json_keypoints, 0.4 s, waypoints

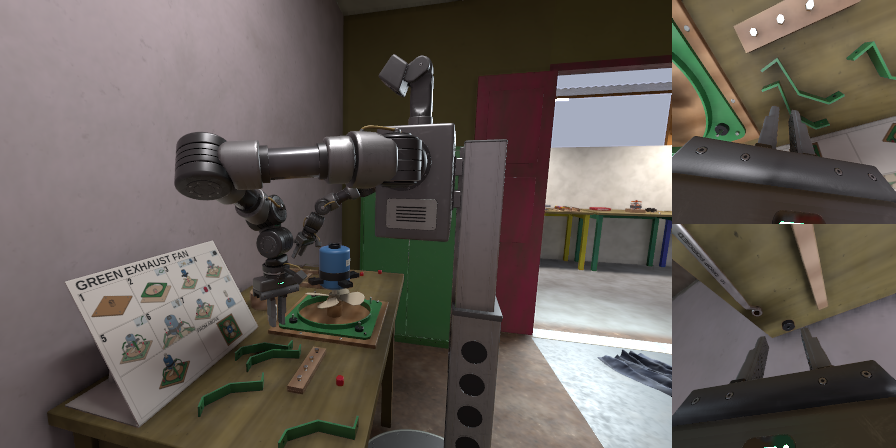R 678 -468 75, 51 -9 -85, 17 99 0, 46. L 369 254 89, 0 0 -100, 49 87 0, 16. Base. Camera -49 950 459, 34 -93 -14, -94 -35 0
{"right": {"points": [616.2, -457.6, 177.8, 672.2, -500.8, 75.3, 683.5, -435.7, 75.4]}, "left": {"points": [369.2, 253.7, 209.3, 377.7, 269.4, 89.3, 360.4, 238.4, 89.2]}, "base": [0.0, 0.0, 0.000]}

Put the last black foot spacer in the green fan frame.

{"right": {"points": [657.3, -457.1, 157.4, 713.7, -500.7, 55.3, 725.0, -435.7, 55.2]}, "left": {"points": [368.8, 253.7, 209.3, 377.3, 269.4, 89.3, 360.0, 238.3, 89.3]}, "base": [0.3, 0.0, 0.000]}
